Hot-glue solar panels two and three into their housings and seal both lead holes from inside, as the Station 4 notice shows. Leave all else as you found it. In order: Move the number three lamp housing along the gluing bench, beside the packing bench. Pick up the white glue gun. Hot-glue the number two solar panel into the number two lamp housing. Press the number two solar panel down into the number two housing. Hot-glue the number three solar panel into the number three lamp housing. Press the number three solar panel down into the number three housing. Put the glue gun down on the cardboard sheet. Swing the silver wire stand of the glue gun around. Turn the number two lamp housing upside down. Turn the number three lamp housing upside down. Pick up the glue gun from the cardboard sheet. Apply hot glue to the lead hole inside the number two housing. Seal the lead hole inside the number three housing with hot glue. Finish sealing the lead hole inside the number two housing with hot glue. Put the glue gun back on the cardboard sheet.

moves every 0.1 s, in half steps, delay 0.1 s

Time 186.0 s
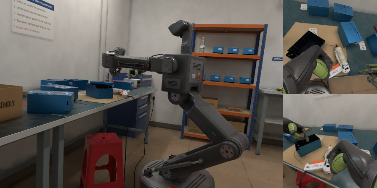C507 R475524697470572437405486529000t521544580i517548624m506543575r490540566l478539560e587509726 L454517664538570561589455497000t521456580i517452624m506456574r490460566l477461560e454492560

R513490500477538483500 L507486482511464474500
R514492499477538483500 L507486482511464474500
R514492499475536484500 L508486484510466477500
R514490502475536484500 L506490488507472482500
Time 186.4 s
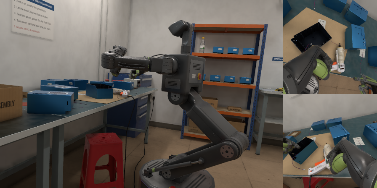C507 R478522698461565435416504555000t521544580i517548624m506543575r490540566l478539560e592505728 L455515661531558576577439515000t521456580i517452624m506456574r490460566l477461560e454493556

R514490502477536483500 L504494492504482489500
R513490500477536483500 L502496496502492493500
R514490499477538483500
R514490499475538484500
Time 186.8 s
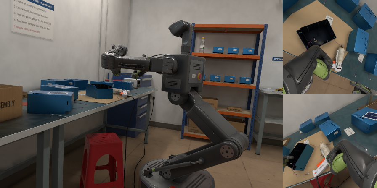C507 R480521698452559435433522570000t521544580i517548624m506543575r490540566l478539560e593503728 L455513659524552582569431524000t521456580i517452624m506456574r490460566l477461560e454493554

R514490499475536484500
R514490499477536483500
R513490500477536483500e491480502
R512490499478536484500
